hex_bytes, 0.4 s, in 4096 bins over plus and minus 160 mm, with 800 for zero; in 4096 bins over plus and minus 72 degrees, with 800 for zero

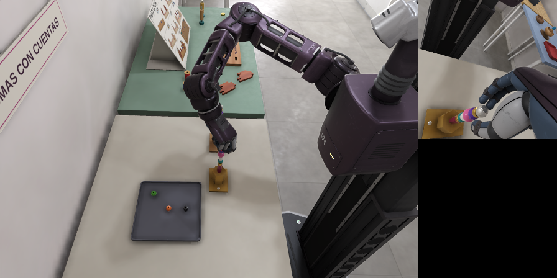R 53 646 557, -12 99 8, 81 14 -56, 24, tips 13 22 104, 20 58 106, 6 58 105, -8 34 55, -18 32 50. Base. Camera 832, 2 74 67, 100 -3 0

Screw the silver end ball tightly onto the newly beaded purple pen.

7F480380280473F2FBB5B800800800800800800800800800800800800800800800800800800
